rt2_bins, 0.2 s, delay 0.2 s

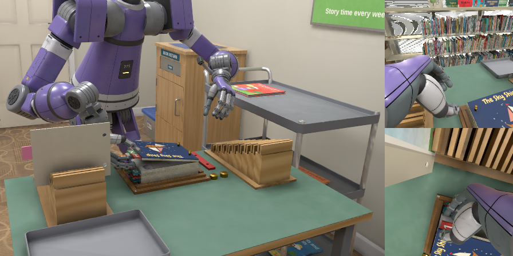R 392 -204 98, 55 74 -38, -19 -33 -92, 30, tips 15 26 124, 21 70 126, 3 72 127, -14 57 121. L 417 80 192, 5 -58 -81, -97 18 -19, 36, tips 15 -21 125, 21 -72 125, 4 -73 125, -12 -73 122. Base. Camera 1275 -800 538, -70 65 -31, 67 74 4

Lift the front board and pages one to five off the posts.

0 128 127 127 130 133 122 167 128 127 128 128 130 128 128 128 128 128 133 128 128 128 128 128 128 128 158 128 128 128 128 128 128 128 128 128 128 128 128 128 128 128
